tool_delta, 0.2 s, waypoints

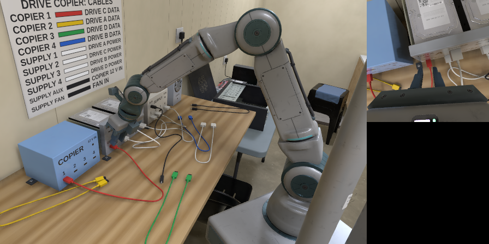R -193 478 752, -36 90 23, 57 2 82, 25. Base. Camera 548, 3 47 88, 100 -6 0

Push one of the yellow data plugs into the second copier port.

R498488494494498517500 B500500500
